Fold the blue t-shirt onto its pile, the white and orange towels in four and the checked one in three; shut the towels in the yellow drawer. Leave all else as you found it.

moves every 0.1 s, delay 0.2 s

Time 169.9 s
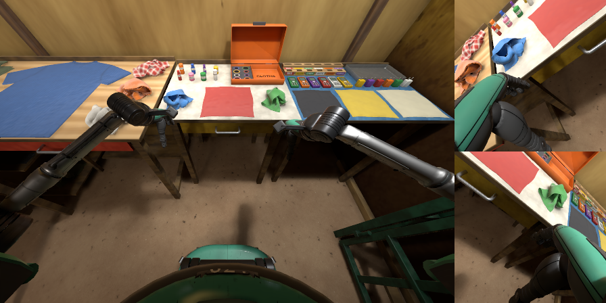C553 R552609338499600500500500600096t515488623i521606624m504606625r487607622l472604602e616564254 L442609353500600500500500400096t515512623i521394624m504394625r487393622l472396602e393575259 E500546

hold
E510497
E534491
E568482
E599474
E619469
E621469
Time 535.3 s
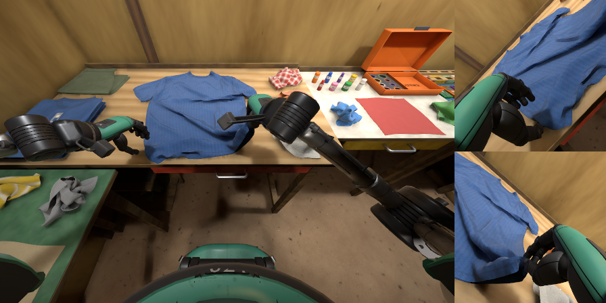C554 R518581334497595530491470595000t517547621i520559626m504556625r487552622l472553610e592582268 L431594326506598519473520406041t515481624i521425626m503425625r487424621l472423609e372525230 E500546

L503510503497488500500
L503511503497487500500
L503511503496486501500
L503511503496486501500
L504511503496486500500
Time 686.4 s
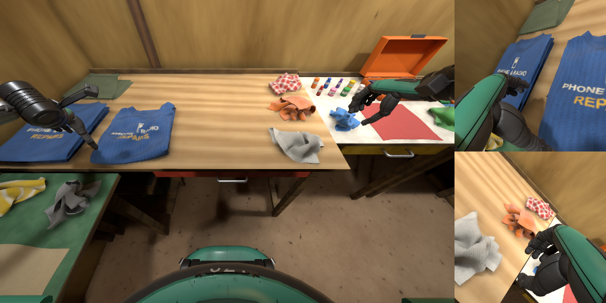C553 R597575338497599510474490596034t515523624i521571625m504571625r487572622l472574609e629532229 L384592335494600505575508434096t515512623i521394624m504394625r488393621l472396602e372535238 E500546

L502500501500501500500 B500500502
L502500502l500500501 B501500503
L503500502 B501500503
L503500502500501500500 B501500504
L504499502 B501500505
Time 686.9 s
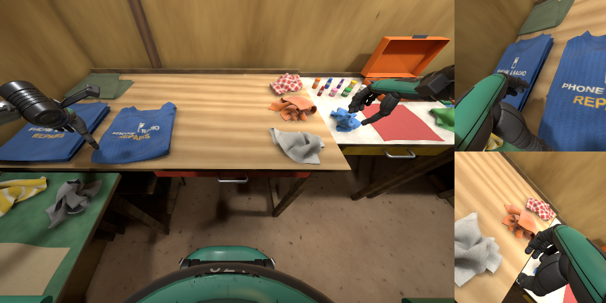C553 R597575338497599510474489596034t515523624i521571625m504571625r487572622l472574609e629532229 L385592336494600505574508434096t515512623i521394624m504394625r488393621l472397603e372535239 E500546

L505499503500501500500 B502500506
L506500504500501499500 B502500507
L506500504500502500500 B502500507
L507500504500502500500 B502500508
L508499504500502500500 B503500509
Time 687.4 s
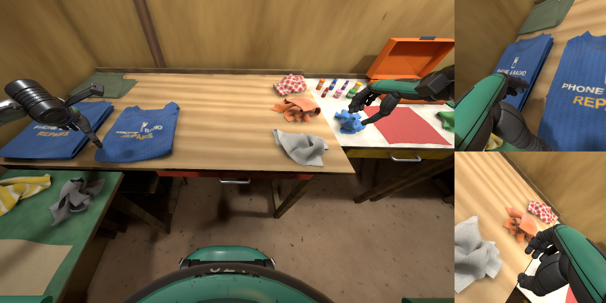C553 R597575338497599510474490596034t515523624i521571625m504571625r487572622l472574609e629532229 L388592338494600505573508432096t515512623i521394624m504394625r488393621l472397603e373536240 E500546

L508500504500502500500 B503499510
L509500505500502500500 B503499510
L510500505500502500500 B503500510
L510499505500502500500 B504500511
L510500506500503500500 B504500512
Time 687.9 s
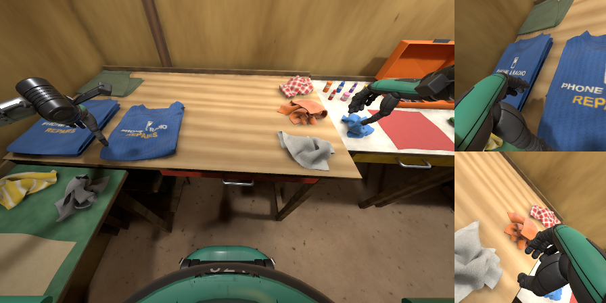C553 R597575338497599510474490596034t515523624i521571625m504571625r487572622l472574609e629532228 L392592340494600505570508429096t515512623i521394624m504394625r488393621l472397603e373537243 E500546

L511500506500503500500 B504500513
L512500506500503500500 B504500514
L513499506501503500500 B504500515
L513499506501503500500 B504500515
L514500506500503499500e503498510 B504500516
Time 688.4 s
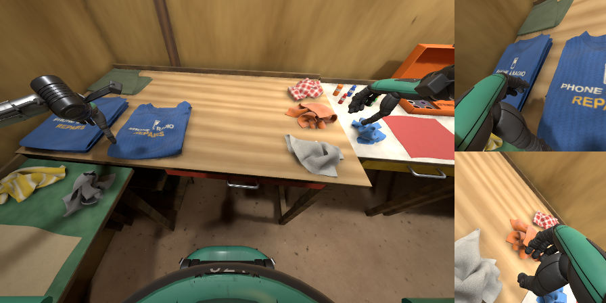C553 R597575338497599510474490596034t515523624i521571625m504571625r487572622l472574609e629532228 L398592343494600506567508426096t515512623i521394624m504394625r488393621l472397603e374538248 E500546

L514500506500503500500 B505500516
L515499507500504500500 B505500517
L516500507500504500500 B505499517
L516500507500503500500 B505499518
L517500506500504500500 B506500519
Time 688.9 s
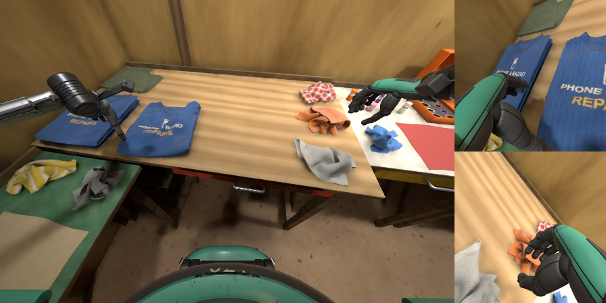C553 R597575338497599510474490596034t515523624i521571625m504571625r487572622l472574609e629532228 L406592347495600506562508422096t515512623i521394624m504394625r488393621l472397603e376537253 E500546

L518500506500504500500 B506500519
L518500506500504500500 B506500519
L519500506500504500500 B506500520
L519499506500504500500 B506500521
L520500506500505499500 B506499521
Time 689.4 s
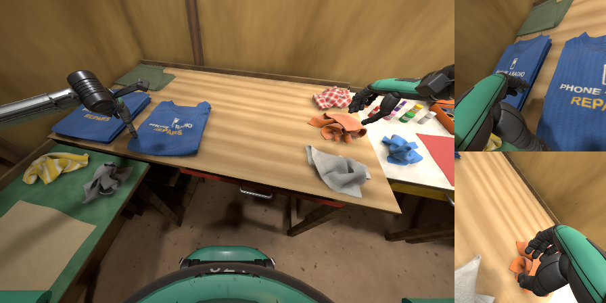C553 R597575338497599510474490596034t515523624i521571625m504571625r487572622l472574609e629532228 L416592350495600507556508418096t515512623i521394624m504394625r488393621l472397603e379539259 E500546

L520500505500505499500 B506499522
L521500505500504500500 B506500522
L521499505500504500500 B507500522
L521499505500505500500e507498512 B507500522
L522500505500505500500 B507500523
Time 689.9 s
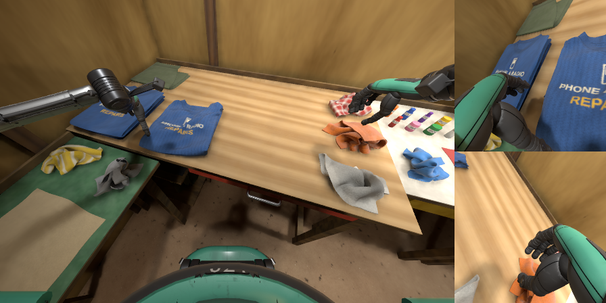C553 R597575338497599510474490596034t515523624i521571625m504571625r487572622l472574609e629532228 L427592353496600507549508413096t515512623i521394624m504394625r488393621l472397603e382540265 E500546

L523500504500505500500 B507500524
L523500503500505500500 B507500524
L523499503500505500500 B507500524
L524499503501505500500 B507499524
L524500503501505500500 B507499525
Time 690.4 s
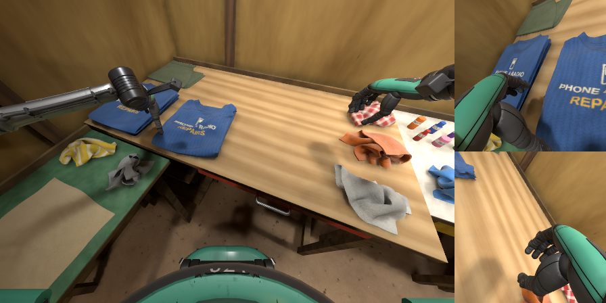C553 R597575338497599510474490596034t515523624i521571625m504571625r487572622l472574609e629532228 L439592355496600507541508409096t515512623i521394624m504394625r488393621l472397603e387540272 E500546

L524500502500505500500 B507500525
L524499501500505499500 B507500525
L524500501500505499500e510498511 B507500525
L524500500500505500500 B508500525
L525499500500505500500 B508500525
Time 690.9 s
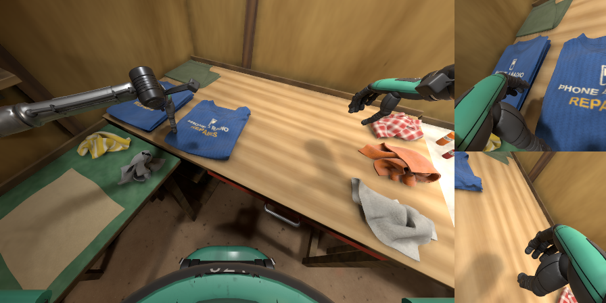C553 R597574338497599510474490596034t515523624i521571625m504571625r487572622l472574609e629532227 L452592357498600508532508406096t515512623i521394624m504394625r488393621l472397603e392542278 E500546

L526500500500506500500 B507499526
L525500499500506500500 B507499526
L525499498500505500500 B508500526
L525500498500505500500 B508500526
L524501498500505500500 B507500526
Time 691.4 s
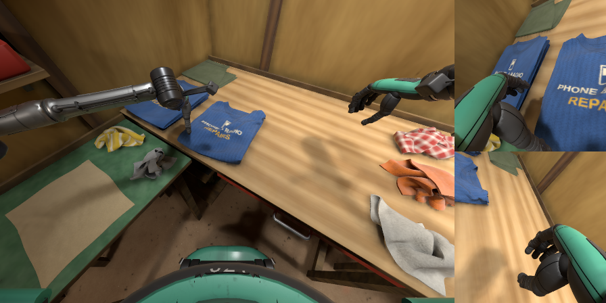C553 R597575338497599510474490596034t515523624i521571625m504571625r487572622l472574609e629532228 L465592356498600508522508403096t515512623i521394624m504394625r488393621l472397603e398542284 E500546

L525500497500505500500e512498509 B507500526
L525498496500505499500 B508500525
L525499496500505499500 B508499525
L525501496500506500500 B507499526
L525500496500506500500 B507500526
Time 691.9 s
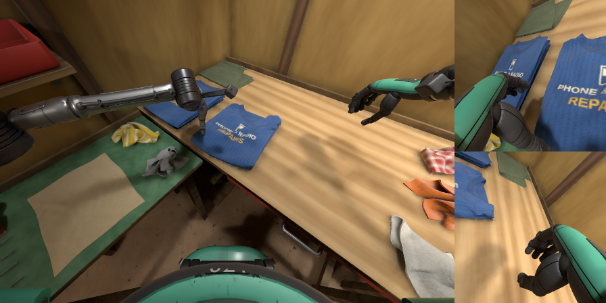C553 R597575338497599510474489596034t515523624i521571625m504571625r487572622l472574609e629532228 L479592355499600508513508401096t515512623i521394624m504394625r488393621l472397603e405542289 E500546

L524499495500505500500 B508500525
L523499494500505500500 B508500525
L523500494500505500500e513498507 B507500525
L523500493500505500500 B507500525
L523499493500505500500 B507499524
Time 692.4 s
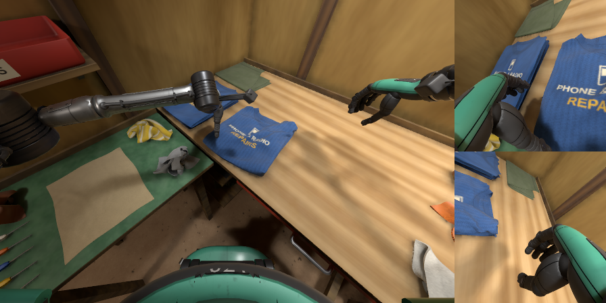C553 R597575338497599510474490596034t515523624i521571625m504571625r487572622l472574609e629532227 L492592352499600508503508400096t515512623i521394624m504394625r488393621l472397603e413544293 E500546

L523499493500505500500 B507499524
L523500492500505499500 B507500524
L522500492500505499500 B507500524
L520500492500505500500 B507500524
L520499491500505500500e513498505 B507500523
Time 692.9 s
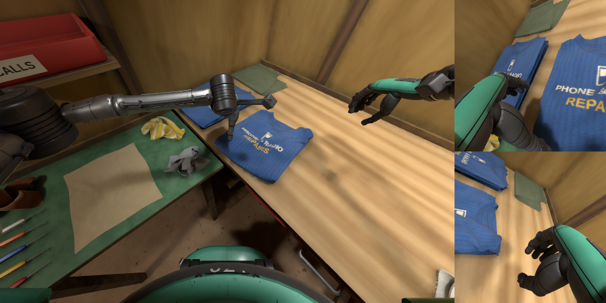C553 R597575338497599510474490596034t515523624i521571625m504571625r487572622l472574609e629532228 L505592348500600508494508400096t515512623i521394624m504394625r488393621l472397603e420544296 E500546

L521499491500505500500e512498504 B507500523
L520499491500504500500e513499504 B507500522
L519500491500504500500e513500503 B506499522
L519500491500504500500e512501503 B506499521
L519499490500505499500e512501502 B506500521
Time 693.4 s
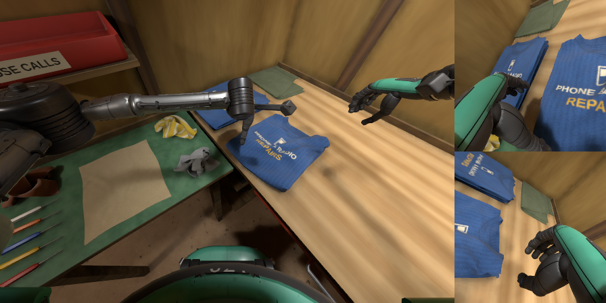C553 R597574338497599510474490596034t515523624i521571625m504571625r487572622l472574609e629532228 L516592344501600508485508401096t515512623i521394624m504394625r488393621l472397603e427543298 E500546

L518500490500505500500e511501502 B506500521
L516500491500504500500e511500502 B506500521
L516500491500504500500 B506500520
L516499491500504500500 B506500519
L516499490500504499500 B505499518
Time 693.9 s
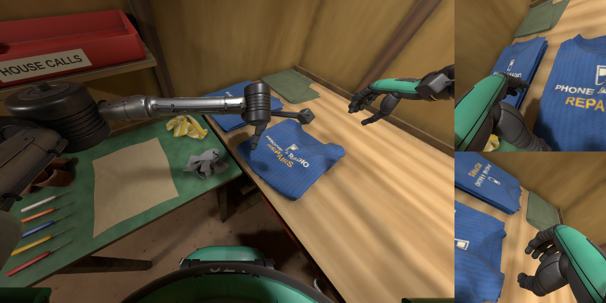C553 R597575338497599510474490596034t515523624i521571625m504571625r487572622l472574609e629532228 L526592339501600507477508403096t515512623i521394624m504394625r488393621l472397603e434544299 E500546

L515500490500504499500 B505500518
L515500490500503500500 B505500517
L513500491500503500500 B505500517
L513500491500503500500 B505500516
L513499492500503500500 B505500516
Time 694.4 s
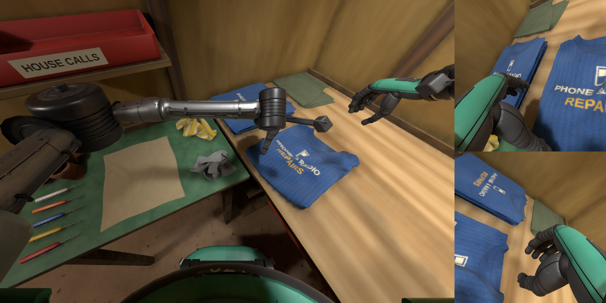C553 R597574338497599510474490596034t515523624i521571625m504571625r487572622l472574609e629532228 L534592334502600507471508405096t515512623i521394624m504394625r488393621l472397603e439545300 E500546

L512499492500503500500 B505499515
L511499492500503500500 B504499515
L511500491501503500500e507496501 B504500514
L510500491501503500500e507497500 B504500513
L508499492500503500500e506499500 B504500512
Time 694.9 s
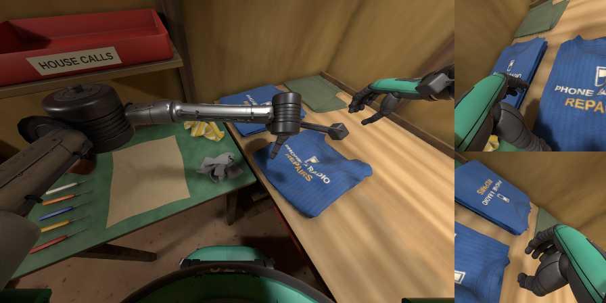C553 R597575338497599510474490596034t515523624i521571625m504571625r487572622l472574609e629532228 L540592329502600507465507406096t515512623i521394624m504394625r488393621l472397603e444545300 E500546

L508499493 B503500511
L508500493500502500500 B503500511
L508499494500502499500 B503500510
L508500494500502499500 B503500510
L507500494500502500500 B502500509
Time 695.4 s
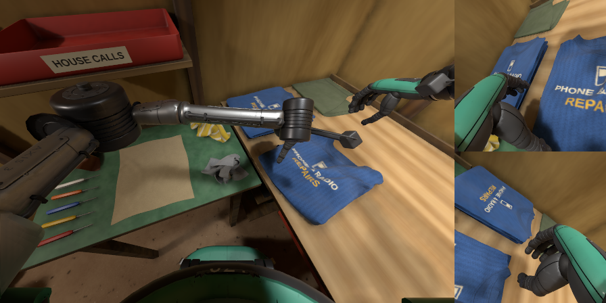C553 R597574338497599510474490596034t515523624i521571625m504571625r487572622l472574609e629532228 L545592325503600508461508408096t515512623i521394624m504394625r488393621l472397603e448544300 E500546

L505500495500502500500 B502500508
L505499495 B502500507
L505499495500501500500 B502500506
L504499497500501500500 B502500506
L503500497500501500500 B502500505
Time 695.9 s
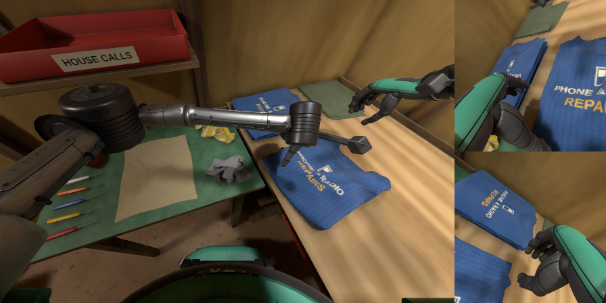C553 R597574338497599510474490596034t515523624i521571625m504571625r487572622l472574609e629532229 L549592323504600507458508409096t515512623i521394624m504394625r488393621l472397603e450545300 E500546

L503500497500501500500 B501499504
B501499503
L502499498500501500500 B501500503
hold
L500500499
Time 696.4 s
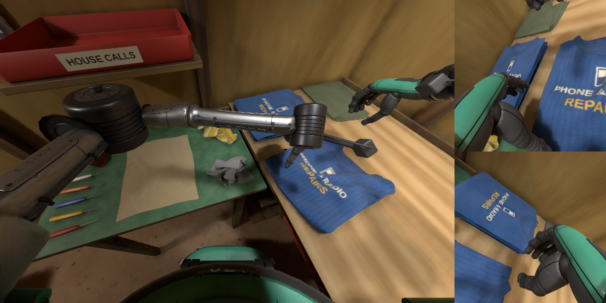C553 R597574338497599510474490596034t515523624i521571625m504571625r487572622l472574609e629532229 L550592321503600507457508410096t515512623i521394624m504394625r488393621l472397603e451545300 E500546

hold
hold
hold
hold
hold
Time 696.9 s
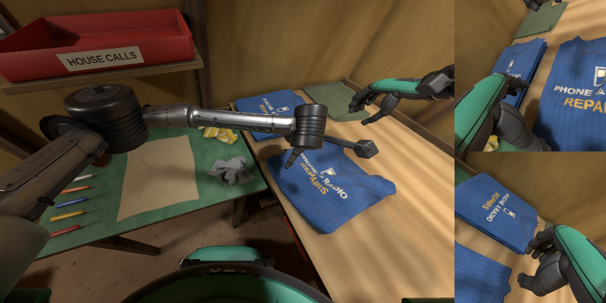C553 R597574338497599510474490596034t515523624i521571625m504571625r487572622l472574609e629532229 L550592321504600507456508410096t515512623i521394624m504394625r488393621l472397603e452545300 E500546

hold
E486500
E459500
E426500
E403500
E398500
E414500
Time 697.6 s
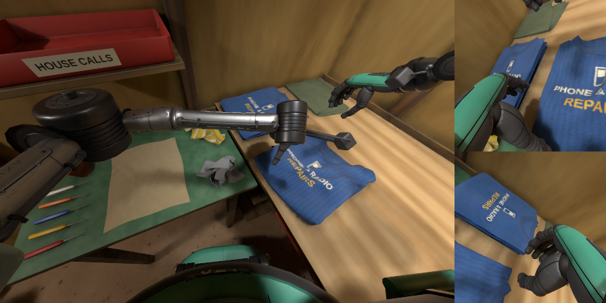C553 R581575350496599510462490592034t515523624i521571625m504571625r487572622l472574609e627532246 L538592327503600508469508405096t515512623i521394624m504394625r488393621l472397603e443545293 E492546

E446500
hold
hold
hold
hold
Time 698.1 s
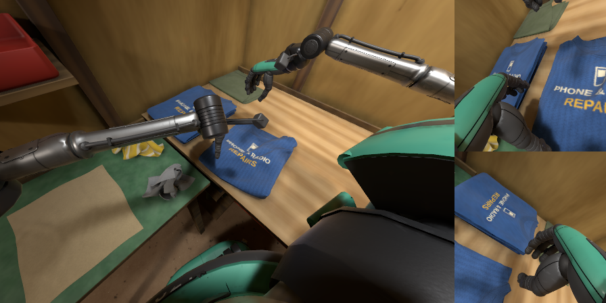C552 R528575372492599507429490569034t515523624i521571625m504571625r487572622l472574609e611532295 L497592334499600508508508401096t515512623i521394624m504394625r488393621l472397603e422545265 E469546

hold
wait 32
B506497502
B514493504
B518491505
B514493504
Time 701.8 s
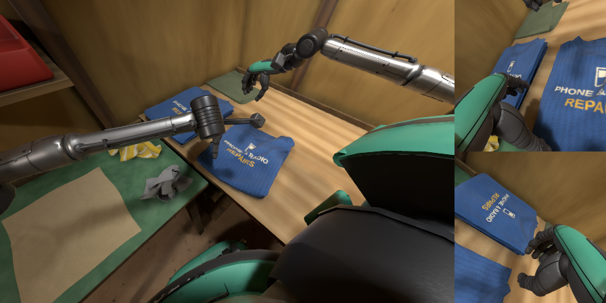C551 R526574373492599508428489569034t515523624i521571625m504571625r487572622l472574609e610532296 L495592334499600508509509401096t515512623i521394624m504394625r488393621l472397603e422546265 E468546

hold
hold
hold
hold
hold
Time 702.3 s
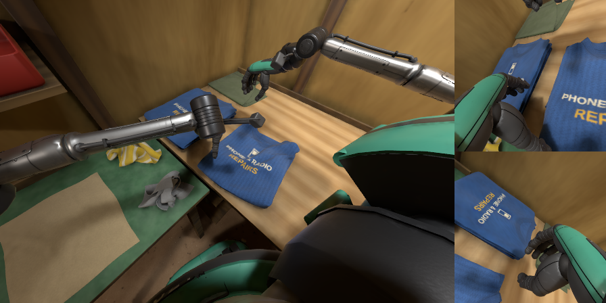C552 R526575373492599507428490569034t515523624i521571625m504571625r487572622l472574609e610532296 L495592334499600508509508401096t515512623i521394624m504394625r488393621l472397603e422545264 E468546

hold
hold
hold
hold
hold
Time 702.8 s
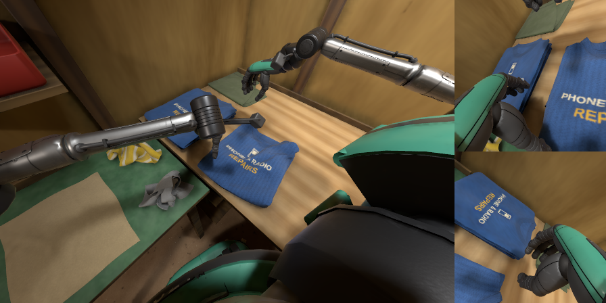C552 R526575373492599507428490569034t515523624i521571625m504571625r487572622l472574609e610532295 L496593334499600508509508401096t515512623i521394624m504394625r488393621l472397603e422545264 E468546

hold
R500505501e500502500 L500504501e502522498
R500513500e499506501 L501512500e505554495
R499520500e499510501 L501521499e510574493
R499522500e499511501 L500523500e514575492
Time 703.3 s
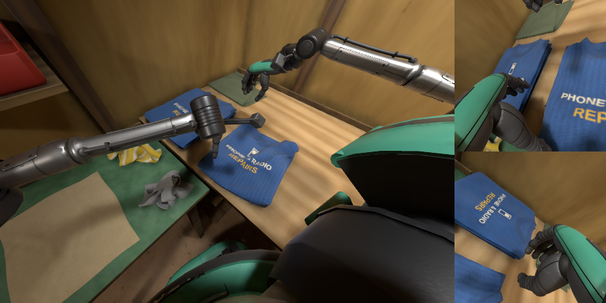C552 R526575373492599507428489569034t515523624i521571625m504571625r487572622l472574609e610531296 L496593334499600508509508401096t515512623i521394624m504394625r488393621l472397603e422548264 E468546

R500517501500500500500e499509500 L499518501500500500500e518568492
R501508500e499502499 L500509500e521554491
R500500498e500496498 L501501499e519533492
L501497499e510512495
hold
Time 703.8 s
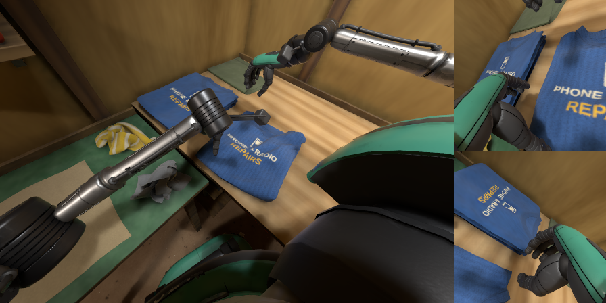C554 R529573368493599507428490569034t515523624i521571625m504571625r487572622l472574609e612524291 L498590329500600507509507401096t515512623i521394624m504394625r488393621l472397603e433572255 E468546

hold
R500501501
hold
hold
hold
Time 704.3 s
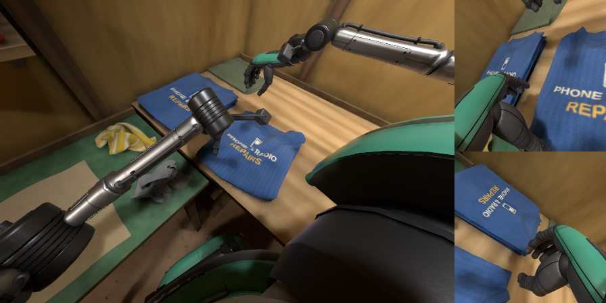C554 R529573368492599507428490569034t515523624i521571625m504571625r487572622l472574609e612523291 L498590329500600507509507401096t515512623i521394624m504394625r488393621l472397603e436575254 E468546

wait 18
R500501500t500499500i500501500m500501500r500501500l500501500 L499500499500499500500t500495501i500501500m500502500r500502500l500501501
R500503500500500499500t500495500i500505500m500505500r500505500l500505500 L498501498500498500500t500488501i500507501m500508500r500507500l500506503e496495501
R499506500499499498500 L497501497499497500500t500483501i500512501m500513500r500512500l500509505e494493503
R499507500498499497500 L495501497498496500500t500486501i500515501m500513501r500512500e494493503
R499510500497500497500 L494502497497495499500t500487500i500513500m500513500r500512500l501508503e495495502
R499510500497500497500 L494502496497494499500t500487500i500512500m500512500r500512500l500510502e496495502
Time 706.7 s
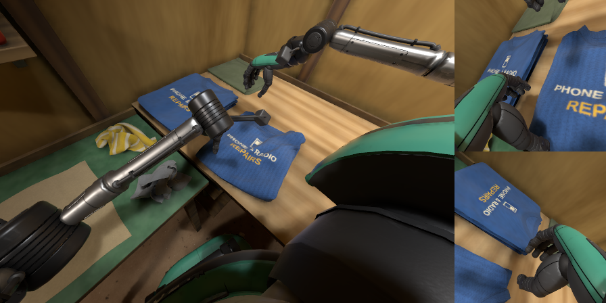C554 R529574369494600506428491569041t515519624i521575625m504575625r487575622l472578609e612524292 L498591329499600507512507401085t515501624i521401625m504401625r488400621l472402606e434574255 E468546

R499511500497499497500 L494502496497494500500t500489500i500512500m500512500r500512500l500513501e496495502
R499511500497499497500 L494502496497494500500t500496500i500506500m500510500r500512500e496495502
R499511500497500497500 L494503496497494499500t500498500i500505500m500505500r500505500e495495502
R499511500497500496500 L494503495497495499500m499500500r500504500l499498499e495495502
R499511500497499496500 L493502495497495500500t501488498i500507499m500502499l500499500e496495501
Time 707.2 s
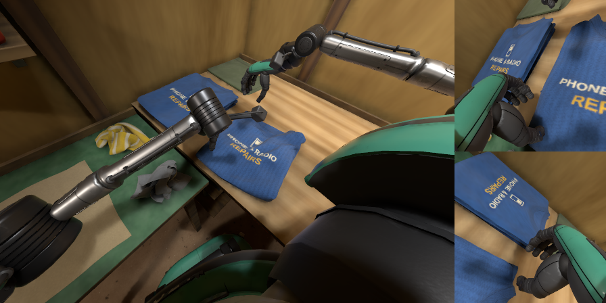C554 R529580368499600501427499568043t515518624i521576625m504576625r487577622l472579609e610528295 L494592327500600502522502402049t515484624i521420625m504420625r488419621l473421610e432571256 E468546

R498510500497499497500 L494502496497494500500t500501500i500501500m499500500e497494501
R499511500497499497500 L494502496497494499500t500491499i500505500m500504500e496494502
R499511500497500497500 L494502496497494499500t499504501i500499501m500501501e496495502
R499511500 L496502497m500501500e496495502
R500510500500500499500 L499502499i500498500e497494502
